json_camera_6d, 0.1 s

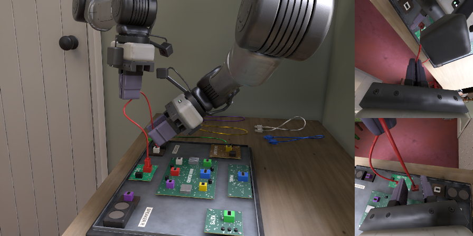R -47 36 769, -80 60 5, -16 -30 94, 33. L -100 -52 716, -8 97 22, 60 22 -77, 2. Base. Camera 344, 1 -96 -27
{"right": {"position": [-0.047, 0.036, 0.769], "rotation": [-0.582, -0.739, -0.341, -0.165, -0.303, 0.939], "gripper": 0.033}, "left": {"position": [-0.100, -0.052, 0.716], "rotation": [0.796, -0.067, 0.602, 0.600, 0.224, -0.768], "gripper": 0.002}, "base": [0.000, 0.000, 0.000]}

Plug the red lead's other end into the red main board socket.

{"right": {"position": [-0.050, 0.035, 0.770], "rotation": [-0.581, -0.739, -0.340, -0.163, -0.303, 0.939], "gripper": 0.033}, "left": {"position": [-0.100, -0.052, 0.717], "rotation": [0.796, -0.068, 0.602, 0.600, 0.224, -0.768], "gripper": 0.000}, "base": [0.000, 0.000, 0.000]}
